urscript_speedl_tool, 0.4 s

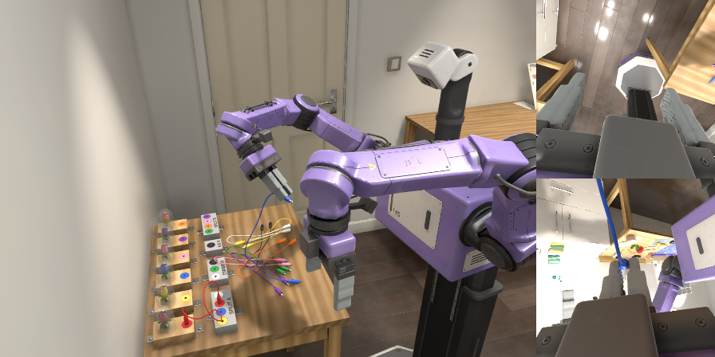R 12 500 853, 57 69 -44, 61 0 79, 10. L 77 501 535, 0 100 0, -36 0 93, 94. Base. Camera 882, -3 47 88, 100 6 0

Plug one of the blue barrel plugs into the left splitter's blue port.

speedl(in_tool([0.164, -0.086, 0.090, -0.31, 0.88, -0.51]), a=5) # right
rq_move(254) # right
speedl(in_tool([0.000, 0.000, 0.000, 0.00, 0.00, 0.00]), a=5) # left
rq_move(0) # left
set_base([0.000, 0.000, 0.000])
